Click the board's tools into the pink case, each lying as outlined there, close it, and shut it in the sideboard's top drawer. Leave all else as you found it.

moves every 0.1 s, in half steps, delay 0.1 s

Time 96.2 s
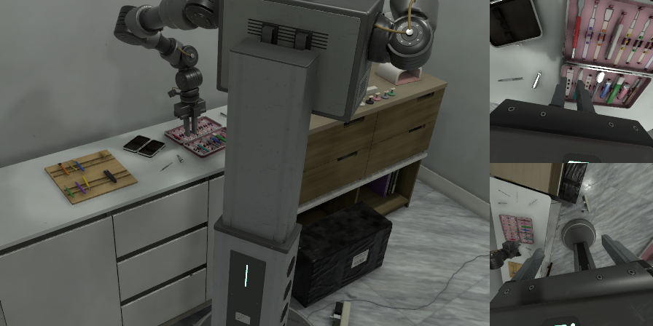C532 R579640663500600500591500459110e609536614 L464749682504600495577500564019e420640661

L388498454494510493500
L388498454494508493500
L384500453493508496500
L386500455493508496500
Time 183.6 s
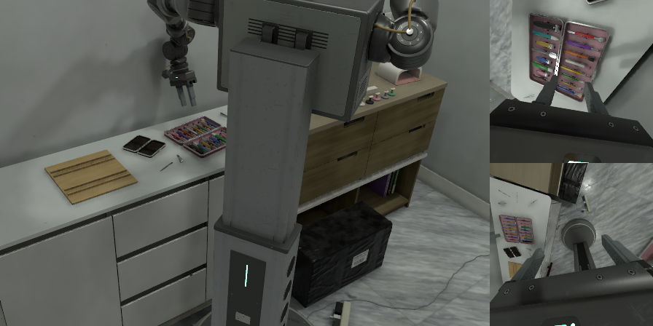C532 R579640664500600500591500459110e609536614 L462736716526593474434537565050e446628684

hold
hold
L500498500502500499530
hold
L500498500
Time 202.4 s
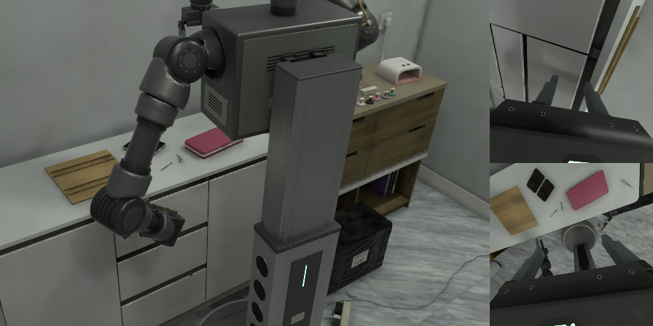C532 R476655655500600500586500550110e533550650 L426773589450553568469415543050e438697500

L481522527
L483520526
L487516521
L493514511499500498500
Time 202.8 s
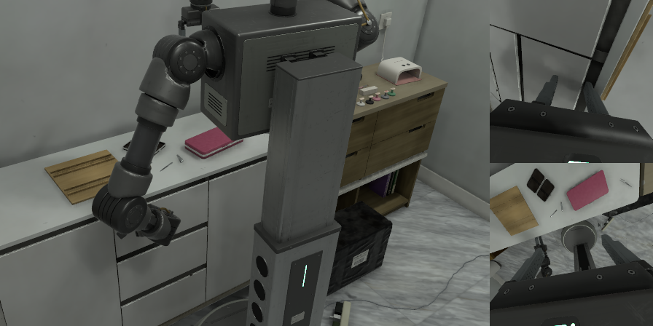C532 R475655655500600500586500550110e533550650 L422777594450553568469415543050e438699504

L499512502497500497500
L507508494495500497500
L509504487495500497500
L519502473492500494500
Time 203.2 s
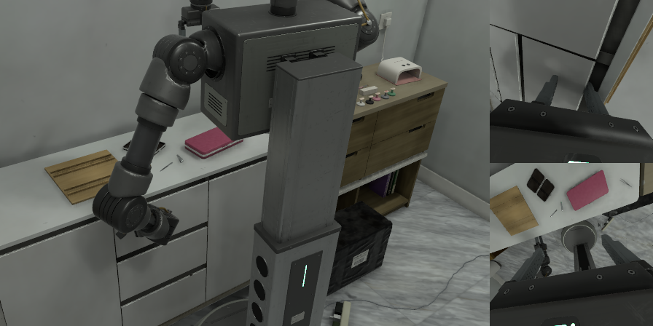C532 R475655655500600500586500550110e533550650 L422779594450555567468416544051e438699506

L531502457489500491500e493484475
L543502441484500490500e492480467
L548500431482500489500
L553500426481500487500
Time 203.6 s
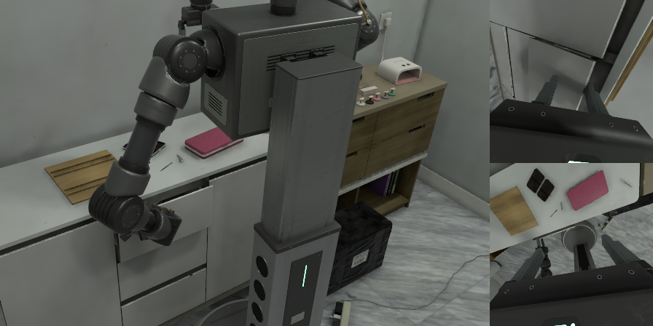C532 R475655655500600500586500550110e533550650 L428779586453562563463422550051e437697502

L555500425481500487500
L555500425481500487500
L556500423481500487500
L556500423481500487500
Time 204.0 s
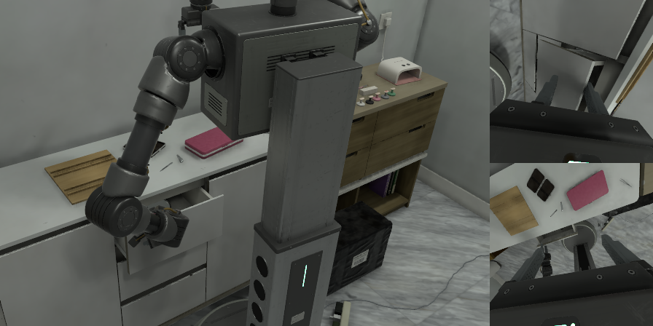C532 R475655655500600500586500550110e533550650 L438778572459573554456432559051e437692493

L556502423481500487500
L555502425481500485500
L554502423481502485500
L554502423481502485500e498478473
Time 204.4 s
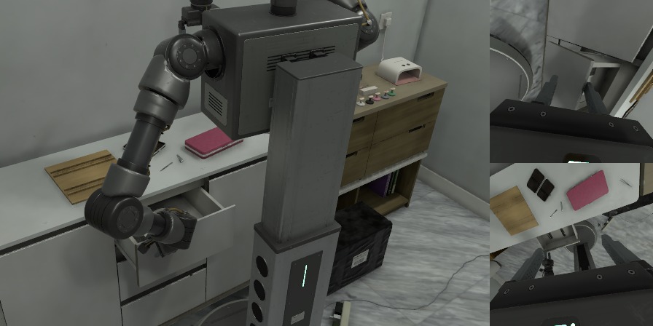C532 R476655655500600500586500550110e533550650 L449778558466582546451443566051e439688486

L553502426481500487500e501482477
L547502436482500489500
L540504446484500490500
L528504460489500491500
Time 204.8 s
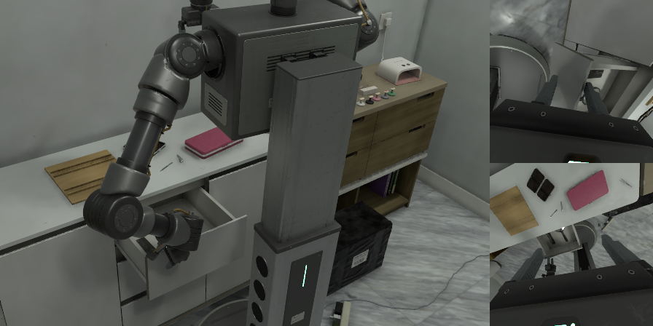C532 R476655655500600500586500550110e533550650 L458777545472589537447454571051e440684481

L519504473491500492500
L509498487
L501488498494500495500
L495466506494500495500
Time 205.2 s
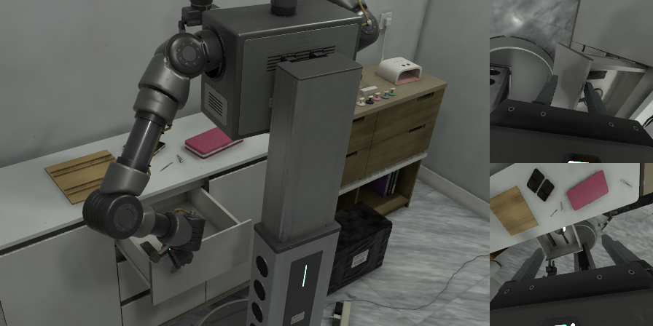C532 R476655655500600500586500550110e533550650 L461776541475591533446459573050e440682479

L493448511493500496500
L491440513493500496500
L492442515494500495500
L491454511497500497500
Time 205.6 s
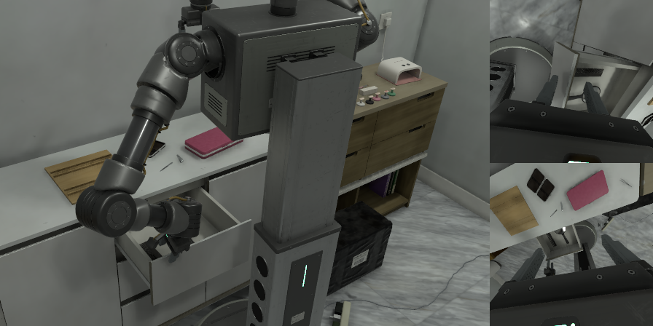C532 R476655655500600500586500550110e533550650 L460766543478593529445464575050e437680477

L493470506498500499500
L497488503
hold
hold
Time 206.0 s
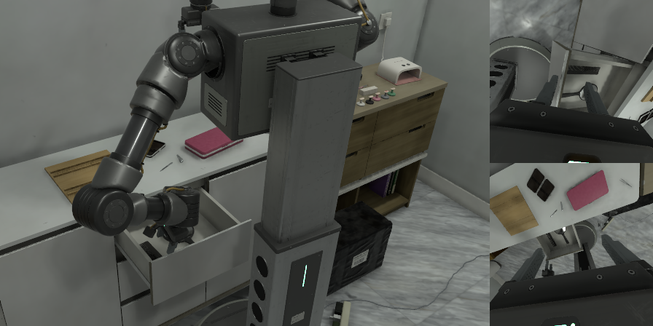C532 R475655655500600500586500550110e533550650 L459761544480594528444466576050e436678477

hold
R498500501500502500500
R497502503499506502500
R493506506499514502500
R490508509497524503500
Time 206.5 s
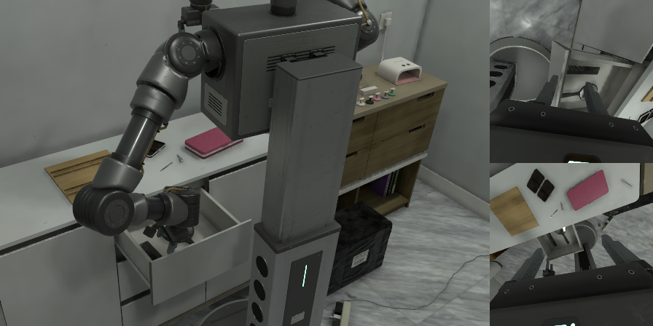C532 R475655655500600500587500549110e533551651 L459761544479594528444465575050e436678477

R485512513497532505500
R482514518495538506500
R481518520494546508500
R478520523492556509500
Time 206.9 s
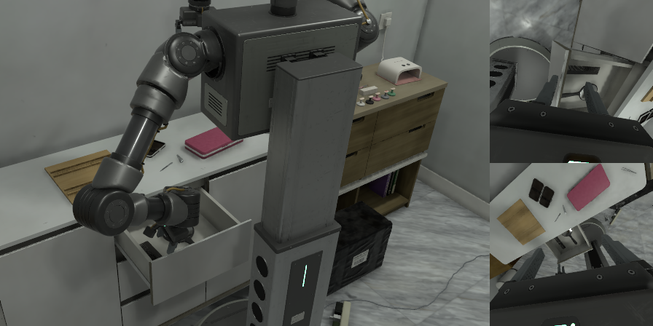C532 R472657657497600498595504530110e533554655 L459761544479594528444465575050e436678477

R477526528492564507500
R477530534490570507500
R476534539488576508500
R478538544487582506500e506548546
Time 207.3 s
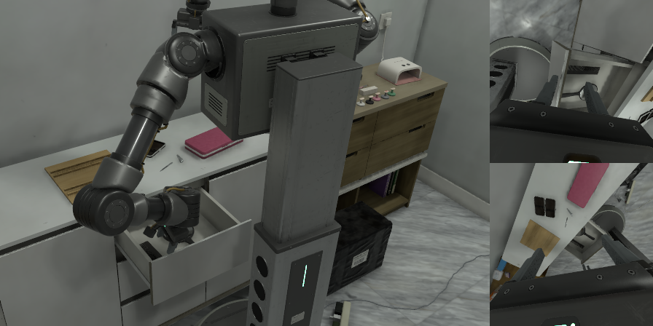C532 R468662663490599495599509488110e533561663 L459761544479594528444465575050e436678477

R483544547485588505500e503552545
R488550550482594503500e506560548
R491556553482600503500e511568551
R497562559482604501500e512572548
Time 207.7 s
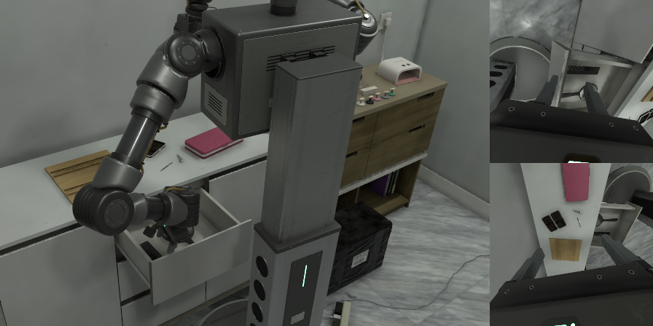C532 R464670672483598492574508433110e534572673 L459761544479594528444465575050e436678477

R504568561479604500500e514574546
R510576562479608498500e516578545
R518580561478608496500e516580541
R526584559479608494500e522580537
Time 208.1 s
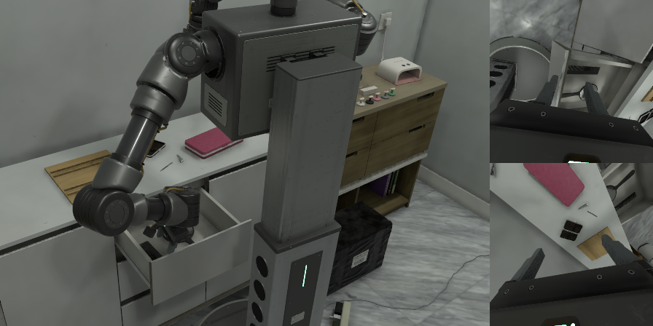C532 R464684684478597493509495401110e536587683 L459761544479594528444466575050e436678477

R536588558479610492500e522582533
R544590556481608491500e526580530
R552592553483606491500e526580525
R558592547484602490500e527580519
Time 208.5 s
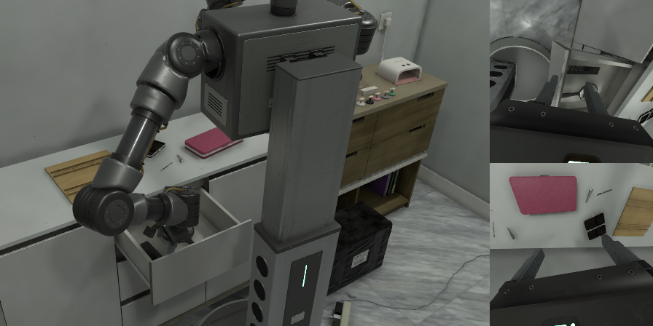C532 R471702696479598495438483423110e540604689 L459761544479594528444466575050e436678477

R563592542486600488500e524576518
R567590536488596487500e526570511
R570586531490590488500e526566511
R570580525492584488500
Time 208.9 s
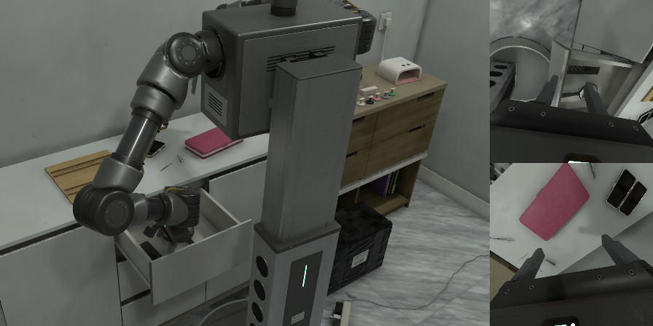C532 R483720705484599498403484483110e545619693 L459761544479594528444466576050e436678477

R569574521494576487500
R569570515496568487500
R562560513497560490500
R557552508497552490500e519536501
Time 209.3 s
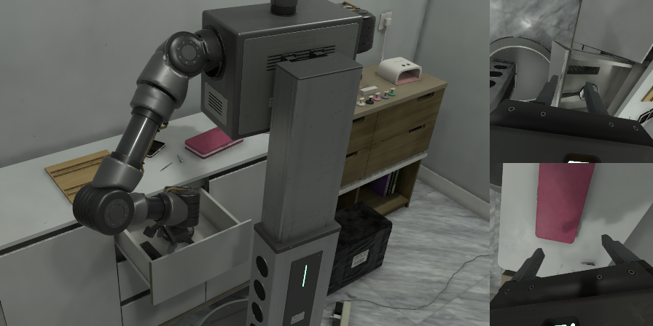C532 R497735709492600499407493536110e551631694 L459761544479594528444465576050e436678477

R548542506500544492500
R539534505500536492500
R530524503500526494500
R521516500501518496500
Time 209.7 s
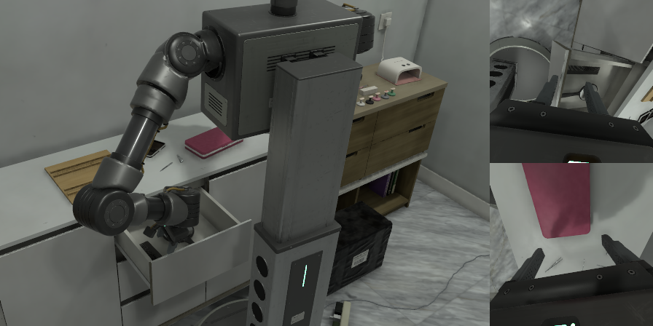C532 R507745711498600500423499564110e555638694 L459761544479594528444465575050e436678477

R511508501
hold
hold
hold
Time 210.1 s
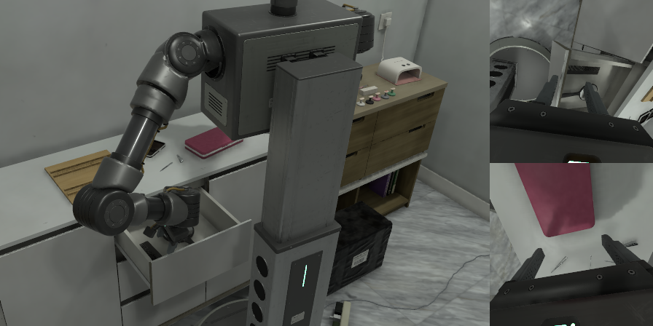C532 R510747711500600500429500570110e556640694 L459761544479594528444465575050e436678477

L501500502
L504498507501500498500
L508498519505500496500
L510498534509502495500e487510519
L517498551512502492500
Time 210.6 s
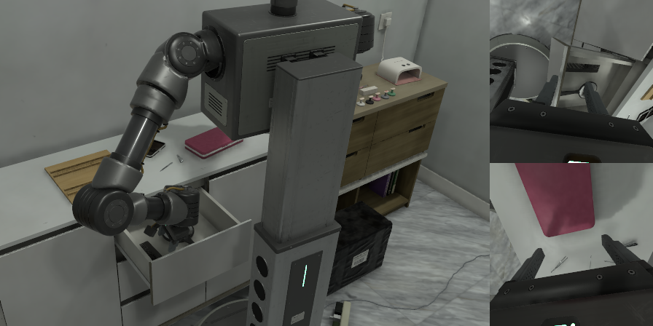C532 R510747711500600500429500570110e555640694 L460761547481594530444465575050e436679477

L524496566516504489500
L529494577518504484500e475518537
L537490587521506481500e466520548
L543484594521508479500e462522553
